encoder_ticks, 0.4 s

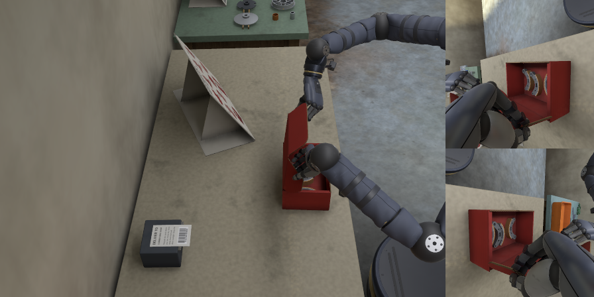R joints 65 46 -65 96 94 -63 -96, 581 -134 182, 61 16 -78, -51 83 -23, 0, tips 16 36 123, 20 50 124, 4 52 125, -12 54 121, -27 51 109. L joints 51 34 -39 93 81 -81 -100, 587 123 182, 60 -19 -78, 55 81 22, 0, tips 14 -33 124, 20 -46 124, 4 -51 123, -13 -56 121, -28 -52 109. Torso joints 698. Base. Camera 662 1127 1251, 10 -72 -69, -100 -7 -7
2791,2569,1314,3144,3119,1332,958,0,16,36,123,20,50,124,4,52,125,-12,54,121,-27,51,109,2623,2434,1600,3110,2975,1131,912,0,14,-33,124,20,-46,124,4,-51,123,-13,-56,121,-28,-52,109,698,0,0,2048

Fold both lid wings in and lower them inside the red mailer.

2731,2608,1297,3302,2838,1505,1341,0,16,50,119,20,45,122,5,46,123,-12,55,120,-27,51,108,2514,2450,1617,3277,2770,1291,1194,0,17,-51,118,20,-40,121,4,-50,123,-13,-55,121,-28,-52,109,698,0,0,2048
